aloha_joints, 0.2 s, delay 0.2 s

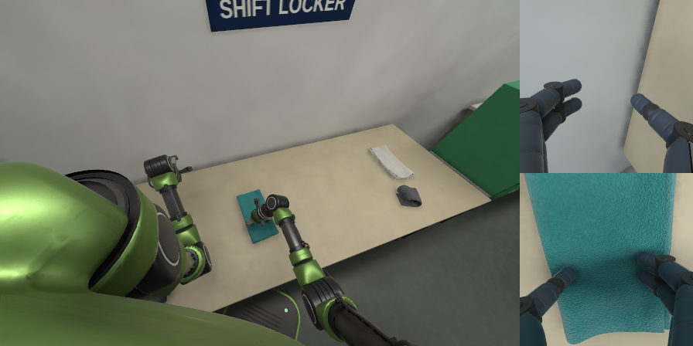R joints -41 15 76 40 -84 83, 426 167 825, 14 11 -98, 67 -74 1, 69, tips 0 -44 145, 12 42 147, -12 43 147. L joints 48 5 118 3 -104 -7, 453 609 1041, 65 56 -51, -38 -33 -86, 55, tips 0 36 146, 12 -36 147, -12 -35 147. Torso joints 688. Base. Head 22 52. Camera 102 31 1687, 57 23 -79, 37 -93 0
[0.845, 0.092, 2.059, 0.048, -1.809, -0.115, 0.43, 0.000, 0.036, 0.146, 0.012, -0.036, 0.147, -0.012, -0.035, 0.147, -0.708, 0.258, 1.333, 0.699, -1.466, 1.449, 0.55, 0.000, -0.044, 0.145, 0.012, 0.042, 0.147, -0.012, 0.043, 0.147, 0.688, 0.000, 0.000, 0.000, 0.384, 0.909]

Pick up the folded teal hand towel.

[0.845, 0.093, 2.059, 0.047, -1.810, -0.114, 0.44, 0.000, 0.037, 0.146, 0.012, -0.035, 0.147, -0.012, -0.035, 0.147, -0.700, 0.145, 1.466, 0.702, -1.485, 1.465, 0.56, 0.000, -0.044, 0.145, 0.012, 0.043, 0.146, -0.012, 0.044, 0.147, 0.688, 0.000, 0.000, 0.000, 0.384, 0.908]
